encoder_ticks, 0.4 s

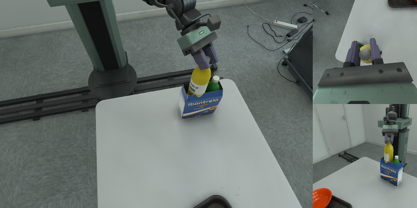R joints -34 101 164 -8 -41 10, 722 437 317, 67 35 -66, 47 -88 1, 25. Torso joints 717. Camera 1066 220 711, -51 8 -86, 19 98 -2
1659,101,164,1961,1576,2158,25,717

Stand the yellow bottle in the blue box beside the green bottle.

1659,102,164,1966,1576,2156,0,708
